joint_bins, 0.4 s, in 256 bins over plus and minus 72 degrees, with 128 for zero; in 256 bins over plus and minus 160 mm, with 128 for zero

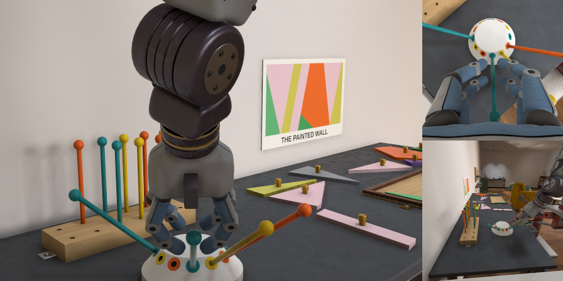R joints 61 33 127 -73 30 -132, 401 -471 108, -33 -38 -87, -76 65 0, 16, tips 18 -16 147, 18 16 147, -18 16 147, -18 -17 146. Torso joints 429. Base. Camera 758 -49 326, -67 -72 -18, -74 68 0

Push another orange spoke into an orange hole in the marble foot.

128 125 128 133 129 122 35 128 128 128 128 128 128 128 128 128 128 128 128 128 128 128 128
